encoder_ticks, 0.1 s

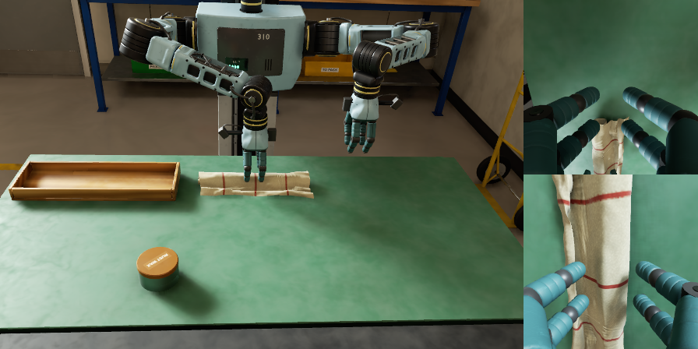R joints 106 12 -111 93 106 -73 -107, 440 7 43, -1 0 -100, -100 -2 1, 46, tips 19 -31 131, 19 31 131, -19 31 131, -19 -31 131. L joints 110 59 -100 105 -78 94 45, 463 262 141, 0 0 -100, 100 0 0, 21, tips 19 19 131, 19 -18 131, -19 -19 131, -19 19 131. Torso joints 654. Base. Camera 1448 -42 706, -83 6 -56, 4 100 4
3252,2190,790,3101,3249,1218,836,46,19,-31,131,19,31,131,-19,31,131,-19,-31,131,3304,2720,905,3240,1158,3117,2560,21,19,19,131,19,-18,131,-19,-19,131,-19,19,131,654,0,0,2048

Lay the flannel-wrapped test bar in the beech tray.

3233,2187,777,3101,3228,1237,842,46,19,-31,131,19,31,131,-19,31,131,-19,-31,131,3304,2720,905,3241,1158,3117,2560,21,19,18,131,19,-18,131,-19,-19,131,-19,19,132,654,0,0,2048
